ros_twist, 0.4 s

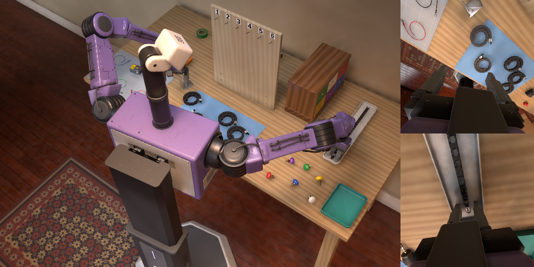R 534 -486 14, 0 0 -100, -16 -99 0, 30. L 477 246 192, 0 0 -100, 24 -97 0, 94. Base. Camera -662 -608 1597, 52 34 -78, 48 -88 -7

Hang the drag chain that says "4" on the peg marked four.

right_twist: {linear: {x: 0.000, y: 0.001, z: 0.020}, angular: {x: 0.00, y: 0.00, z: 0.00}}
right_gripper: {position: 0.030}
left_twist: {linear: {x: 0.002, y: -0.035, z: -0.008}, angular: {x: 0.00, y: 0.00, z: 0.00}}
left_gripper: {position: 0.079}
cmd_vel: {linear: {x: 0.000, y: 0.000}, angular: {z: 0.000}}
